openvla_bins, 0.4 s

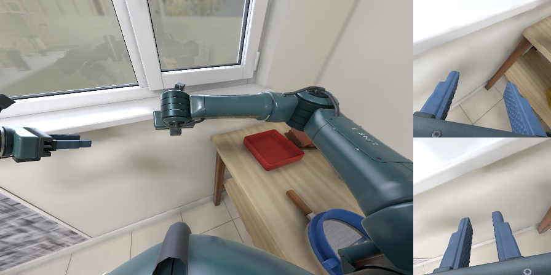R -117 -41 494, -25 10 96, 96 -7 26, 26. L -374 10 406, 42 1 91, 88 23 -41, 56. Base. Head -10 40. Camera 497, 0 -77 -64

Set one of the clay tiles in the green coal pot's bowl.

202 116 144 138 129 134 60 128 128 128 128 128 128 130 128 128 128 128 128
